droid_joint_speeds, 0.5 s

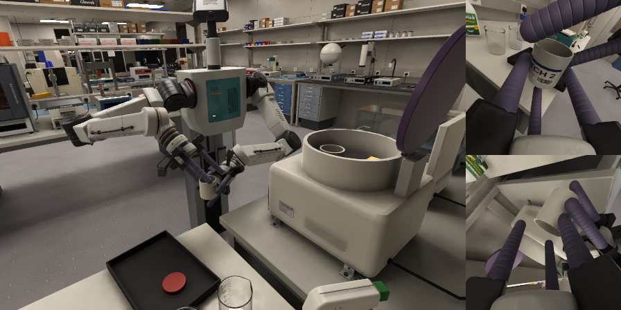R joints 144 107 40 132 63 60 -103, 552 -348 186, 67 36 -65, -57 -30 -76, 59. L joints 43 4 106 96 -15 31 70, 541 -354 132, 50 -86 -9, -73 -47 50, 60. Torso joints 783. Camera 1115 -668 531, -75 53 -39, 59 81 -3

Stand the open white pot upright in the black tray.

[0.00, 0.01, 0.01, -0.02, 0.02, 0.01, -0.04, 0.57, 0.00, 0.02, 0.00, 0.04, 0.00, 0.01, 0.00, 0.31, 0.000]
